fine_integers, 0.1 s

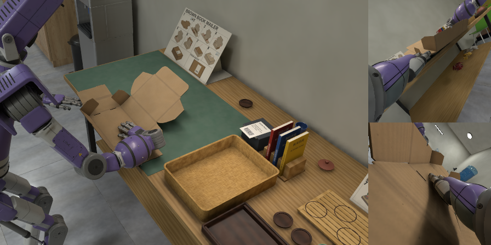R 493 -105 761, 13 39 -91, -19 91 36, 29, tips 55 104 74, 27 145 95, 4 153 101, -17 145 97. L 320 245 772, 41 -30 -86, -70 51 -51, 27, tips 55 -104 74, 27 -143 97, 5 -149 108, -17 -142 101. Base. Camera -107 -1296 1894, 47 64 -60, 82 -57 4
49310,-10471,76081,-2365,29129,5704,2946,5506,10449,7387,2658,14462,9528,442,15328,10119,-1748,14479,9722,32017,24488,77217,-12793,25117,-6899,2727,5549,-10360,7445,2728,-14301,9681,472,-14874,10776,-1715,-14199,10129,0,0,0

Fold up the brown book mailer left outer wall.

49327,-10516,75764,-2384,29091,5490,3068,5639,10292,7634,2688,14312,9709,442,15317,10232,-1764,14464,9766,32606,25849,80082,-11465,26358,-6637,2860,5548,-10358,7448,2721,-14315,9665,372,-15474,9876,-1813,-14480,9763,-9,1,1
